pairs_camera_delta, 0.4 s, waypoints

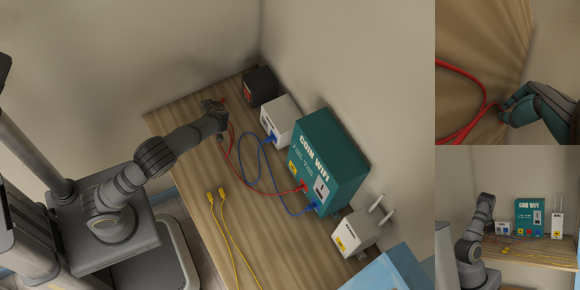R 4 -137 1620, 50 -18 85, -83 -37 41, 0, tips 12 32 104, 15 45 106, 5 37 56. Base. Camera 2254, -4 -43 -90

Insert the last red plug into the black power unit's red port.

position x=+0 y=+0 z=-2 grip=+8 thumb thumb_x=+1 thumb_y=-6 thumb_z=+0 index index_x=-2 index_y=+8 index_z=+0 middle middle_x=+0 middle_y=+0 middle_z=+6
